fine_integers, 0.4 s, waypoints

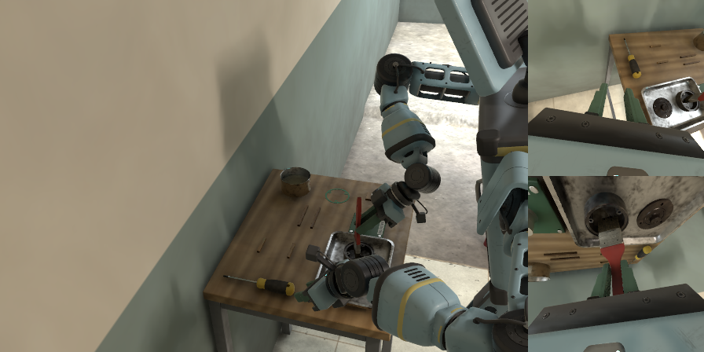R 376 57 122, 67 24 -70, -33 94 0, 19. L 438 367 180, 64 -30 -70, -42 -91 0, 30. Base. Camera 209 1133 1053, 30 -76 -57, -94 -33 -7
37643,5701,12182,-3951,23233,1668,1857,43793,36691,17955,26928,-5829,11200,3036,0,0,0

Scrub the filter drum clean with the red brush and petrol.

37728,5516,12078,-3958,23256,1689,29,43804,36721,17943,26922,-5826,11200,3036,6,2,-1
